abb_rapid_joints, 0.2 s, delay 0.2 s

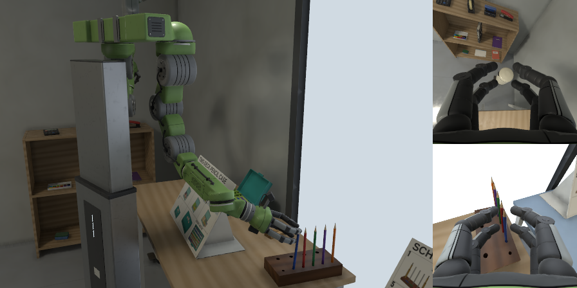R joints 101 -33 55 55 86 -65 18, 193 -640 927, 66 -62 -43, -68 -73 1, 19, tips 18 -18 147, 18 17 147, -18 17 147, -18 -18 147. L joints 54 -1 71 84 128 136 -121, 379 621 1322, 42 61 -67, 90 -35 25, 25, tips 18 21 147, 18 -20 147, -18 -20 147, -18 20 147. Torso joints 836. Base. Camera -743 -1280 1489, 66 71 -24, 73 -68 0
T_ROB_R: MoveAbsJ [100.5,-33.2,55.1,54.9,86.0,-64.7,17.9], vmax, fine, tool0;
T_ROB_R: g_MoveTo 19.0;
T_ROB_R: Set_thumb [18.5,-17.5,146.7];
T_ROB_R: Set_index [18.4,17.5,146.6];
T_ROB_R: Set_middle [-18.4,17.4,146.7];
T_ROB_R: Set_ring [-18.4,-17.6,146.8];
T_ROB_L: MoveAbsJ [54.5,-0.8,71.1,84.3,128.2,136.0,-121.2], vmax, fine, tool0;
T_ROB_L: g_MoveTo 25.0;
T_ROB_L: Set_thumb [18.4,20.5,146.8];
T_ROB_L: Set_index [18.4,-20.5,146.8];
T_ROB_L: Set_middle [-18.4,-20.5,146.8];
T_ROB_L: Set_ring [-18.4,20.4,146.8];
Set_torso [836.1];
Set_base [0.0,0.0,0.0];

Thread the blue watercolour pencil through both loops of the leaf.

T_ROB_R: MoveAbsJ [100.7,-23.4,43.3,47.0,90.6,-60.7,5.1], vmax, fine, tool0;
T_ROB_R: g_MoveTo 18.9;
T_ROB_R: Set_thumb [18.5,-17.6,146.9];
T_ROB_R: Set_index [18.4,17.3,146.6];
T_ROB_R: Set_middle [-18.4,17.5,147.0];
T_ROB_R: Set_ring [-18.4,-17.9,147.0];
T_ROB_L: g_MoveTo 25.1;
T_ROB_L: Set_thumb [18.4,20.8,147.1];
T_ROB_L: Set_index [18.4,-20.8,146.9];
T_ROB_L: Set_middle [-18.4,-20.8,146.9];
T_ROB_L: Set_ring [-18.4,20.7,146.9];
